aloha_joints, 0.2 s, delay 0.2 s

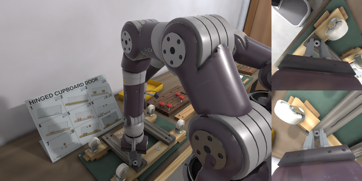R joints -9 70 19 49 1 42 -46, 574 -106 56, 1 1 -100, -82 58 0, 22. L joints -12 36 47 91 0 6 -43, 372 122 56, 0 0 -100, 83 56 0, 22. Torso joints 843. Base. Camera 7 446 636, 65 -60 -47, -69 -72 -3
[-0.214, 0.635, 0.820, 1.585, -0.008, 0.103, -0.751, 0.24, -0.157, 1.216, 0.339, 0.848, 0.011, 0.726, -0.808, 0.24, 0.843, 0.000, 0.000, 0.000]

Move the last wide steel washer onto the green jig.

[-0.322, 0.607, 0.792, 1.596, -0.003, 0.149, -0.648, 0.01, -0.227, 1.203, 0.321, 0.843, 0.008, 0.760, -0.737, 0.00, 0.843, 0.000, 0.000, 0.000]
